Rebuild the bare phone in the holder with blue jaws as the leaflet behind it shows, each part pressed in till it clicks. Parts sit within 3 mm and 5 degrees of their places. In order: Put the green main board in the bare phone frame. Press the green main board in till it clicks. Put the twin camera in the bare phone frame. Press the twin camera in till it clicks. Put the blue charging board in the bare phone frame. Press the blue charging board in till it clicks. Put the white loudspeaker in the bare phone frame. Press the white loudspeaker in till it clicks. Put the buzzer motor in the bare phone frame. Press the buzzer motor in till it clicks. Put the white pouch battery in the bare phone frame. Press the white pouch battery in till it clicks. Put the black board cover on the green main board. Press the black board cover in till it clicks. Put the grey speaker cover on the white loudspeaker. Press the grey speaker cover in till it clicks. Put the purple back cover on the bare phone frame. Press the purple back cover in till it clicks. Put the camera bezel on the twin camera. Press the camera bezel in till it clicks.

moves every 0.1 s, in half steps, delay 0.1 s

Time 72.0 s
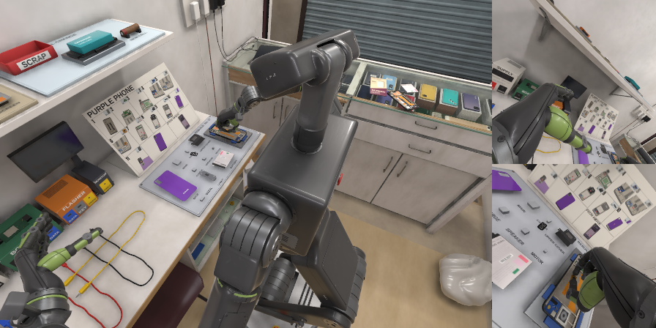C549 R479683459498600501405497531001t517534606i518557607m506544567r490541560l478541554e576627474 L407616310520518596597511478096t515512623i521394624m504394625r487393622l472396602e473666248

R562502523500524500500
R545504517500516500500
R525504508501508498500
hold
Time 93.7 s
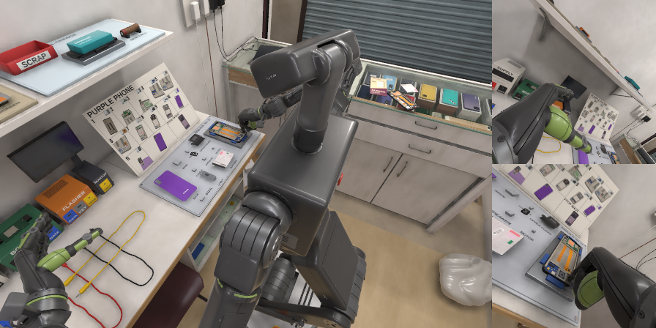C549 R495685463482598510413479545000t521544580i518546624m506543574r490540567l478539560e592612468 L407616310520518596597511478096t515512623i521394624m504394625r487393622l472396602e473666248

R500492500
R502488501i499503501
R502482501i500501500
R502480505i500499500
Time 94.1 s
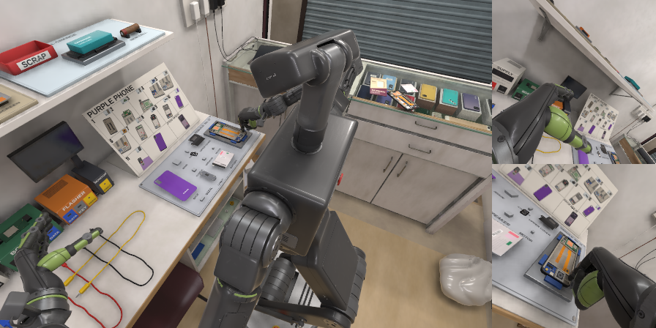C549 R495684463482598510413479545000t521544580i517549625m506543574r490540567l478539560e592611468 L407616310520518596597511478096t515512623i521394624m504394625r487393622l472396602e473666248

R504482509e513492493
R505488507i500499500
hold
hold
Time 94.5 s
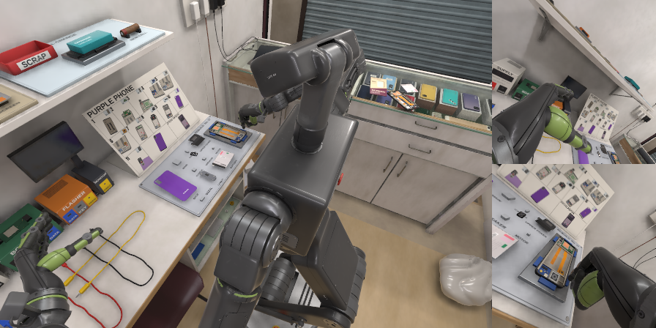C549 R496681464481598511413479545000t521544580i517549625m506543574r490540567l478539560e594610466 L407616310520518596597511478096t515512623i521394624m504394625r487393622l472396602e473666248

hold
R497512489498498499500
R496522478
R497522483
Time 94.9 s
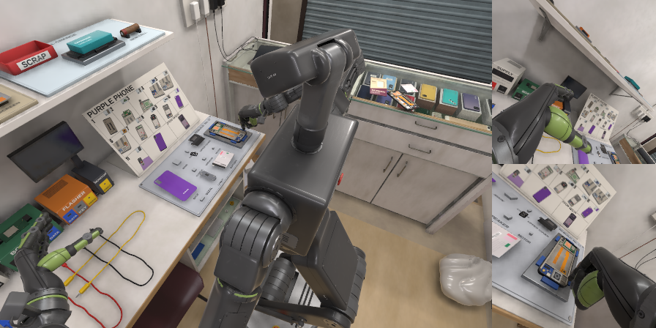C549 R496683463482598509413480545000t521544580i517548625m506543574r490540567l478539560e594610467 L407616310520518596597511478096t515512623i521394624m504394625r487393622l472396602e473666248

R500514496
R501508503
R500502504
hold
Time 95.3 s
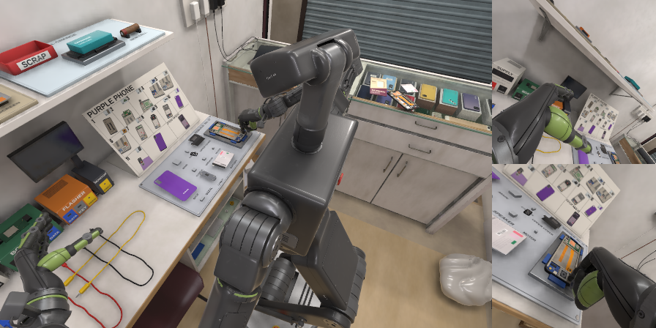C549 R495685461482598510413479545000t521544580i517548625m506543574r490540567l478539560e592612468 L407616310520518596597511478096t515512623i521394624m504394625r487393622l472396602e473666248

R500500504
R499500506
R499500506
hold
hold
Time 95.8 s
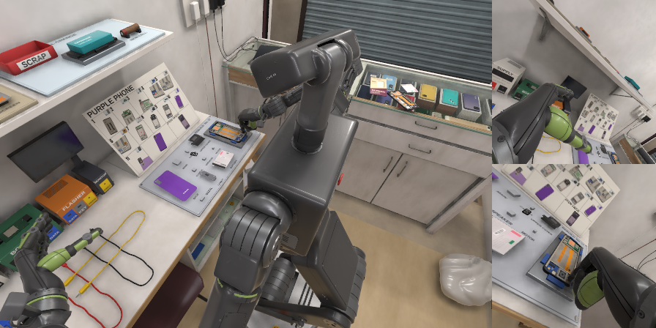C549 R495685462482598509413480545000t521544580i517547624m506543574r490540567l478539560e592612468 L407616310520518596597511478096t515512623i521394624m504394625r487393622l472396602e473666248

hold
R499496502i500502501
R499494502
R500488500
R502482501i500501500
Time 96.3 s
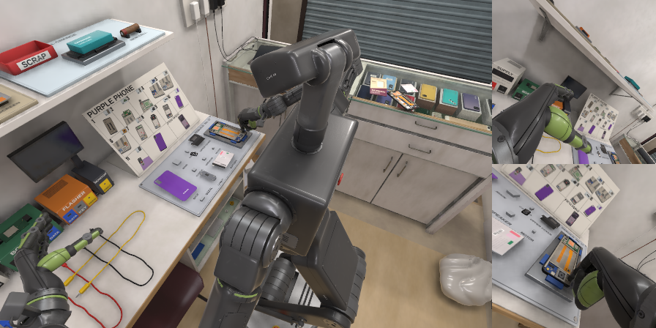C549 R495685463482598510413480545000t521544580i517548625m506543574r490540567l478539560e592612468 L407616310520518596597511478096t515512623i521394624m504394625r487393622l472396602e473666248

R504478506
R506482510
R505490507i499502501
Ri499502501
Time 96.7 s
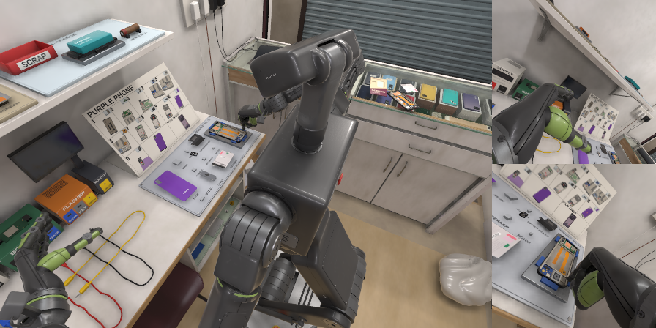C549 R496681464482598510413479545000t521544580i518546624m506543574r490540567l478539560e594610466 L407616310520518596597511478096t515512623i521394624m504394625r487393622l472396602e473666248

R500498500
hold
R499500497
R499510488500502500500
R497520480
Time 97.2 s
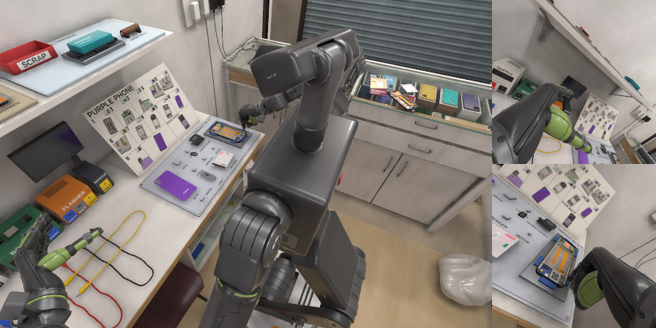C549 R496681464482598510413479545000t521544580i517547624m506543574r490540567l478539560e594609466 L407616310520518596597511478096t515512623i521394624m504394625r487393622l472396602e473666248

R497520485
R500514496
R502508501
R500502504
